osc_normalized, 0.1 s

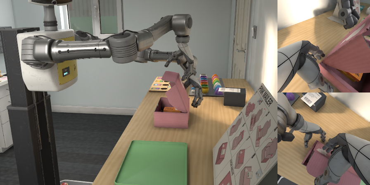R 660 56 1067, -59 10 -80, 81 1 -59, 86, tips 10 0 133, 25 102 136, 6 102 135, -11 103 131. L 709 104 902, -43 -38 -82, -81 56 17, 90, tips 10 2 134, 24 -104 136, 6 -104 135, -11 -105 131. Base. Camera 755 -1296 1347, -20 94 -28, 98 20 -3

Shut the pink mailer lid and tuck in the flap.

[0.020, 0.013, -0.059, 0.000, 0.054, -0.004, -0.65, 0.000, 0.000, 0.000, 0.000, 0.000, 0.000, 0.000, 0.000, 0.000, 0.000, 0.000, 0.000, -0.005, 0.003, 0.000, 0.000, 0.000, 0.000, -0.74, 0.000, 0.000, 0.000, 0.000, 0.000, 0.000, 0.000, 0.000, 0.000, 0.000, 0.000, 0.000, 0.000, 0.000, 0.000]
